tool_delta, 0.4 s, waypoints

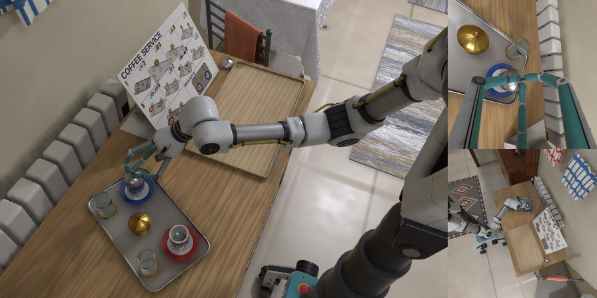R -214 928 603, -67 74 -10, -50 -34 79, 10, tips 0 -11 199, 10 6 199, -11 6 199. Base. Camera 1049, 4 80 60, 100 -5 0

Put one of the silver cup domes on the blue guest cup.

R495497506500499500490t500504499i495497498m506496498 B500500500
